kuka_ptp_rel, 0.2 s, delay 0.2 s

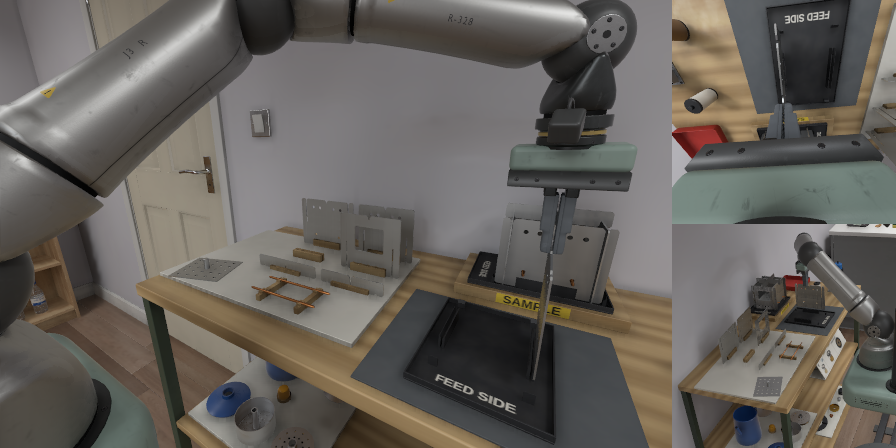R joints 7 48 -61 80 43 74 113, 487 -398 167, 4 -3 -100, 3 100 -3, 2. Torso joints 507. Base. Camera 36 -361 304, 81 52 -29, 54 -84 -2

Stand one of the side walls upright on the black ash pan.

PTP_REL {A1 0.20, A2 0.54, A3 0.48, A4 0.66, A5 0.46, A6 -1.03, A7 -0.46}
GRIP(0.0)
